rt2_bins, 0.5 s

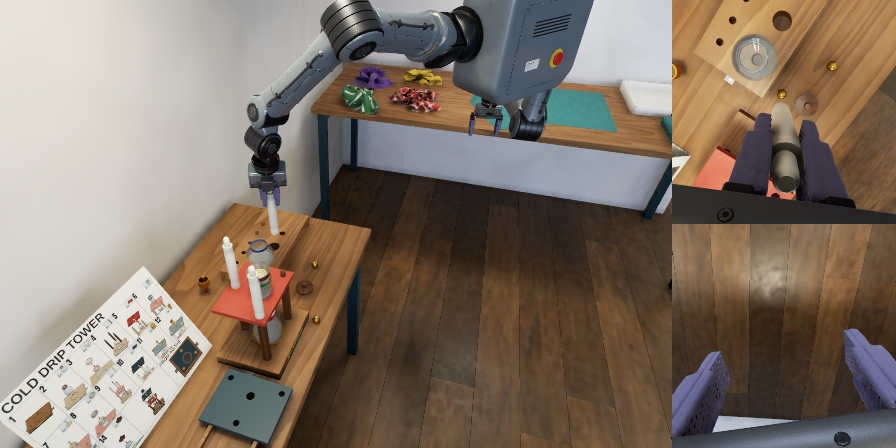R 329 -379 909, 0 1 -100, 58 82 0, 94. L 174 669 1065, 19 -9 -98, -44 -90 -1, 23. Base. Camera -756 1049 1763, 66 -42 -62, -54 -84 -1

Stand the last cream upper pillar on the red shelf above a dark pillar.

0 128 128 128 128 128 128 0 42 158 134 128 128 128 224 128 128 128
